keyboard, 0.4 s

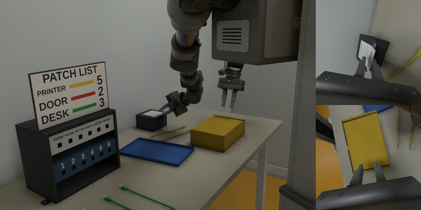R 303 361 1257, -23 93 -30, -80 0 60, 30. L 9 406 1342, -67 53 51, 42 85 -32, 16. Base. Camera 501, -1 27 96, 100 4 0

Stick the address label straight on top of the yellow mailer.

L> x16
